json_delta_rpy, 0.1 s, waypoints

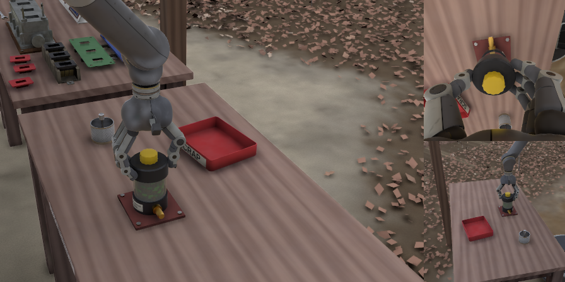R 627 -54 132, 0 0 -100, -98 22 0, 82, tips 0 -55 176, 30 41 178, 0 51 178, -30 43 178. Base. Camera 236 -1062 821, 42 76 -50, 88 -47 3

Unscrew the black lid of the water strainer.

{"arm": {"position": {"x": -0.3, "y": -0.6, "z": -0.2}, "rotation": {"roll": 0.0, "pitch": -0.4, "yaw": -0.1}, "grip": 0.45, "thumb": {"thumb_x": 0.0, "thumb_y": 4.0, "thumb_z": 0.0}, "index": {"index_x": 0.0, "index_y": -1.5, "index_z": 0.0}, "middle": {"middle_x": 0.0, "middle_y": -2.5, "middle_z": 0.0}, "ring": {"ring_x": 0.0, "ring_y": -1.5, "ring_z": 0.0}}}
